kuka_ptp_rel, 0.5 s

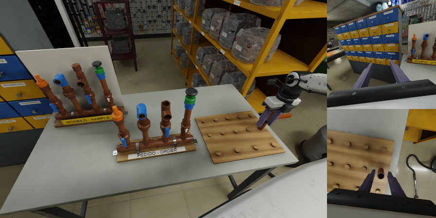R joints 76 81 -106 58 -75 64 -11, 351 -681 53, 0 0 -100, -25 -97 0, 47. L joints -36 18 40 133 -139 30 -3, 416 485 244, 96 21 -21, 21 -98 0, 62. Torso joints 396. Base. Head -24 45. Camera 145 -33 607, 65 -29 -71, -41 -91 0

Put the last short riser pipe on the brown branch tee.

R: PTP_REL {A1 -0.84, A2 -0.57, A3 -0.18, A4 -0.68, A5 0.74, A6 -0.74, A7 -0.37}
R: GRIP(6.6)
L: PTP_REL {A1 0.07, A2 -0.01, A3 -0.03, A4 0.01, A5 -0.07, A6 0.07, A7 0.01}
